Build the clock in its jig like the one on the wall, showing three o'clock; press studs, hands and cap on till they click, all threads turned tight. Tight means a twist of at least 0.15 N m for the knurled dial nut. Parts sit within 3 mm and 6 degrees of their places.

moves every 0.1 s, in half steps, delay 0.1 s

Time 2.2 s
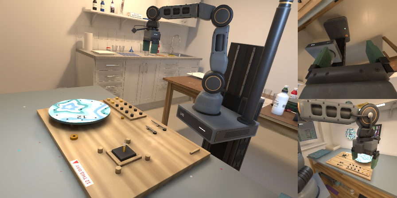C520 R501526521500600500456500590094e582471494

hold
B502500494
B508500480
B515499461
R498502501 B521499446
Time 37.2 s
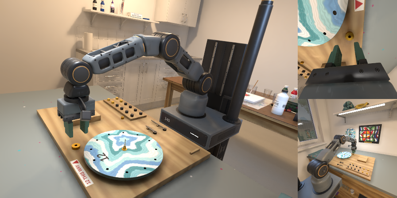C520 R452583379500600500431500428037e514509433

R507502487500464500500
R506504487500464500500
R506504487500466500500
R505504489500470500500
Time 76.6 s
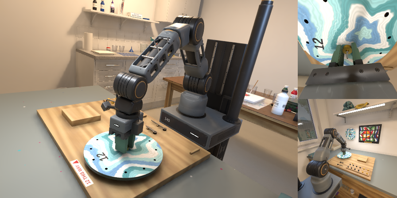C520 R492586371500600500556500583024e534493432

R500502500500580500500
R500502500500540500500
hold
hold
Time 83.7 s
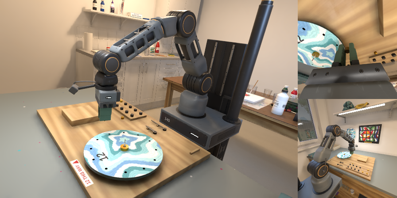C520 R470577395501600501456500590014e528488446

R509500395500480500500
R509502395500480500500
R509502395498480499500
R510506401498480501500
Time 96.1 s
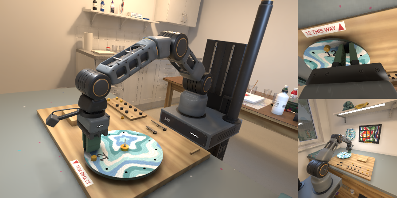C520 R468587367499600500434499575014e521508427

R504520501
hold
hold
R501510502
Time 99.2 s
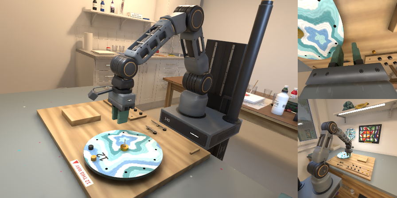C520 R483579406500600500434500575026e537481452

R539502601
R540502600
R540502600
R539506595
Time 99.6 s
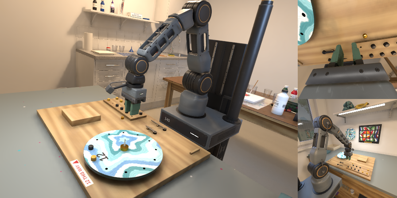C520 R492580427500600500434500575026e546474464

R535510588
R524516564500500500500
R515520539
R508518519
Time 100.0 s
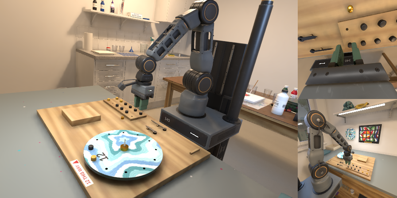C520 R500582445500600499434500575026e555472472

R502514507
R500508500
hold
R498500499
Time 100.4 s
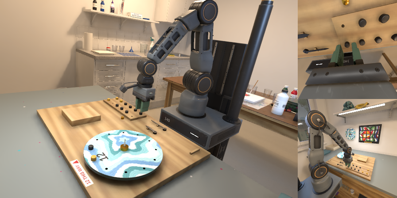C520 R501585448500600500434500575026e554472471

hold
hold
hold
R499510498
R499522498
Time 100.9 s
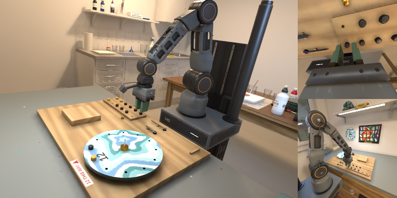C520 R501585448500600500434500575026e553472471

R498524499
R498518499
R500510500
hold
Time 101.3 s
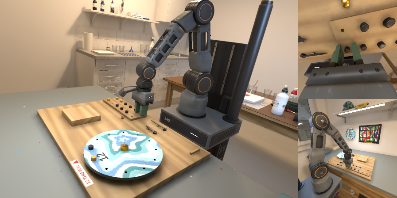C520 R500589447500600500434500575026e549473469

hold
R500500500500500500474
R500500500
hold
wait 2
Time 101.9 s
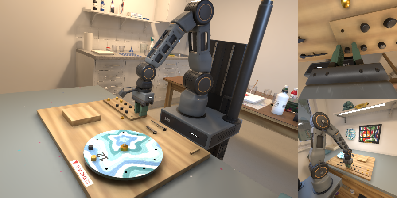C520 R500590447500600500434500575023e549473469

hold
hold
hold
R498470493
R492442481
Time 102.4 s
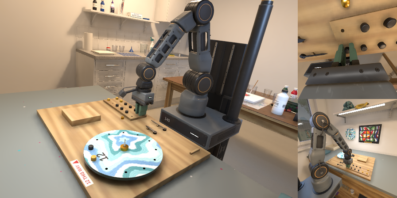C520 R500590447500600500434500575014e549473469

R479440453
R464456424
R456474408
R455488403
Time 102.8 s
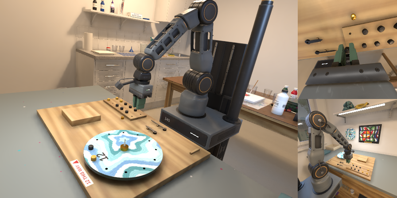C520 R496578438500600500434500575014e552472469

R454496401
R452500398
R452500398
R454500401
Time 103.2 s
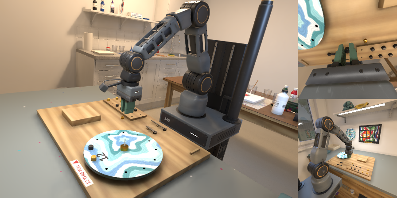C520 R486577416500600500434500575014e541477458

R452502400
R452502400
R455506405
R459510413
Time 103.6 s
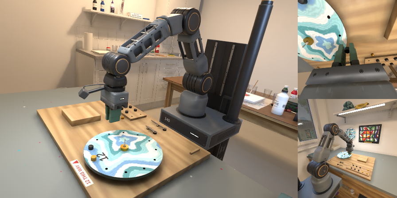C520 R476577395500600500434500575014e531486445

R469516436
R480520459
R491520481
R496516493
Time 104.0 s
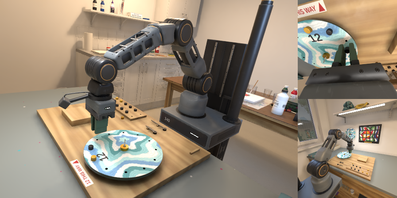C520 R469580381500600500434500575014e524496436

R498508499
hold
hold
hold
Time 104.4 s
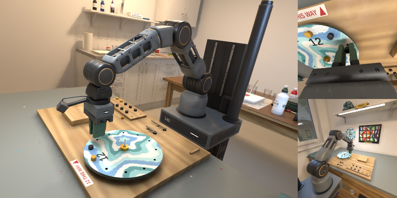C520 R468582380500600500434500575014e524498435

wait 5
R500510500
R500518500
R500520500
R500514500
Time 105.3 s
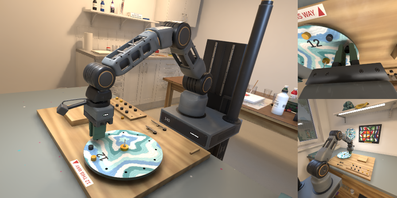C520 R468585380500600500434500575014e523498435

R502510499
R505506497
R504508499
R504512501
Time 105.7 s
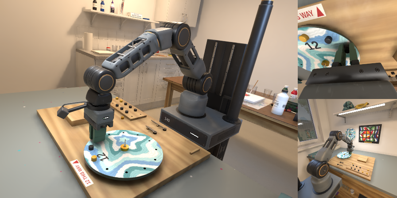C520 R469587379500600500434500575014e523499434

R504516501
R504520501
hold
R504516499
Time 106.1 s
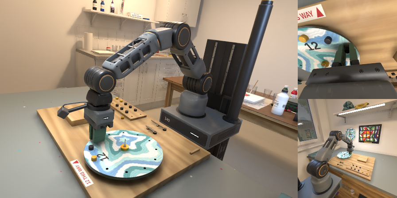C520 R468587380499600499434500575014e523499434

R502510501
R499502502
R499496502
R499490502
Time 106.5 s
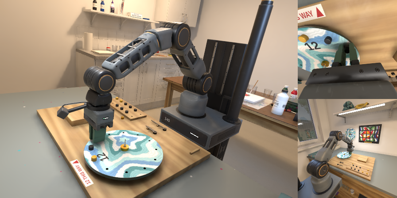C520 R468587380500600500434500575014e523499434

hold
hold
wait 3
R500500500
R500504500501500498512
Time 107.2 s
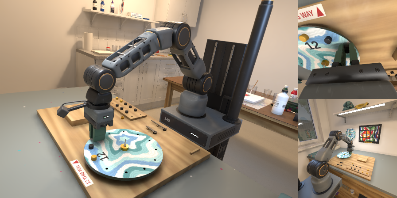C520 R468586380500600500434500575014e523499434

hold
hold
hold
hold
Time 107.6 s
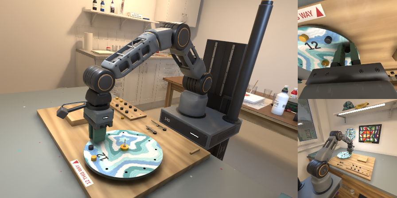C520 R468586380500600500434500575022e523499434

hold
hold
hold
R500480515
R501460533
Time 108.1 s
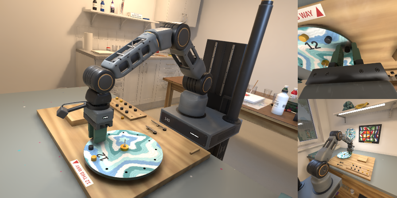C520 R468586380500600500434500575026e523499434

R501464566
R502480594
R503492606
R504496609
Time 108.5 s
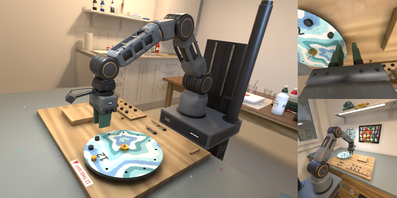C520 R469580396500600500434500575026e526491443

R505500607
R504500609
R504500609
R505502607
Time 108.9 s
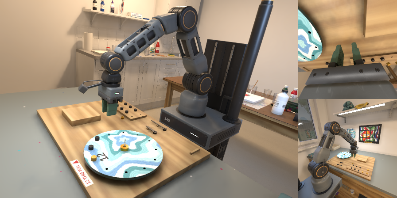C520 R470579419500600500434500575026e530483455

R503502606
R502500608
R504500609
R504500609
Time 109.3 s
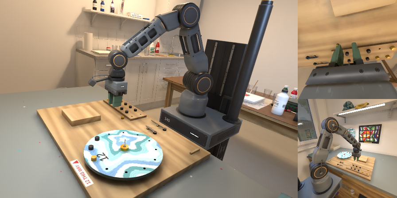C520 R471579442500600500434501575026e534478465

R502500608
R503502606
R502506602
R502510594502498501500
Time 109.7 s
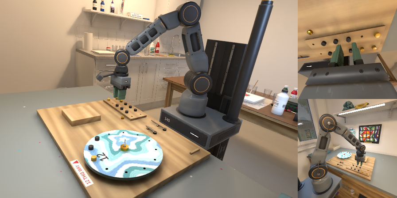C520 R472580466500600500434501575026e538476473

R501516568
R499520543
R499518520
R500514506
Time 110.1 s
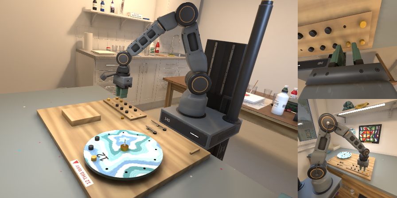C520 R473583479500600500433500574026e537476477

R500508500
hold
hold
hold
R498510499500502500500
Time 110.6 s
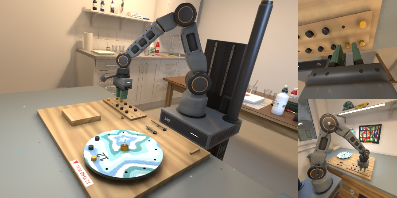C520 R473585479500600500433500574026e535477478

R499522498
R501524498
R500518500
R500510500
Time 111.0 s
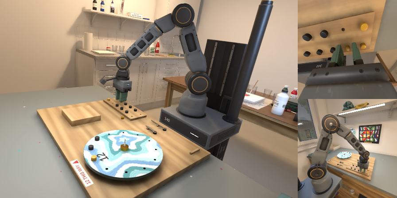C520 R473588479500600500434500575026e533478477

R500504500
hold
R500500500500500500474
hold
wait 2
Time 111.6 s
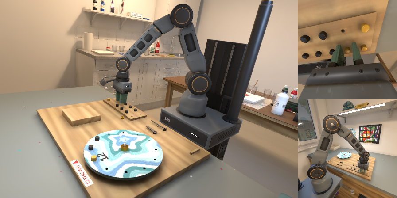C520 R473590479500600500434500575026e532478477

hold
hold
hold
hold
